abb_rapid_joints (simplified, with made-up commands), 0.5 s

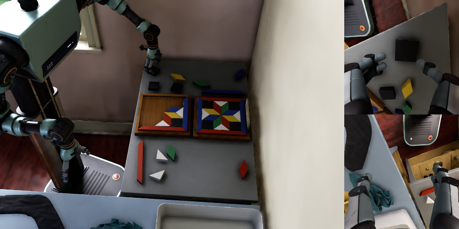R joints -27 3 135 3 -108 -88, 262 -243 170, 0 0 -100, 0 100 0, 126, tips 0 -75 146, 12 74 147, -12 74 147. L joints -36 59 89 60 -54 -98, 246 544 51, 0 0 -100, 11 99 0, 62, tips 0 40 140, 12 -40 141, -12 -39 140. Torso joints 885. Base. Camera 945 -822 1402, -26 60 -75, 92 39 -1
T_ROB_R: MoveAbsJ [-26.8,3.3,134.8,3.2,-108.0,-87.5], v10, fine, tool0;
T_ROB_R: g_MoveTo 126.1;
T_ROB_R: Set_thumb [0.0,-74.9,145.6];
T_ROB_R: Set_index [11.5,73.6,146.7];
T_ROB_R: Set_middle [-11.5,73.6,146.7];
T_ROB_L: MoveAbsJ [-35.6,59.2,89.1,59.8,-53.7,-97.5], v10, fine, tool0;
T_ROB_L: g_MoveTo 62.4;
T_ROB_L: Set_thumb [0.0,39.9,139.6];
T_ROB_L: Set_index [11.5,-39.7,140.7];
T_ROB_L: Set_middle [-11.5,-39.4,140.4];
Set_torso [885.0];
Set_base [0.0,0.0,0.0];

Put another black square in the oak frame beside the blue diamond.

T_ROB_R: MoveAbsJ [-26.8,3.3,134.9,3.1,-108.0,-87.6], v10, fine, tool0;
T_ROB_L: MoveAbsJ [-35.9,58.7,86.4,60.8,-52.2,-102.7], v40, fine, tool0;
T_ROB_L: g_MoveTo 62.3;
T_ROB_L: Set_thumb [0.0,40.6,139.2];
T_ROB_L: Set_index [11.5,-39.6,140.8];
T_ROB_L: Set_middle [-11.5,-39.8,140.8];
Set_base [0.0,0.1,0.0];
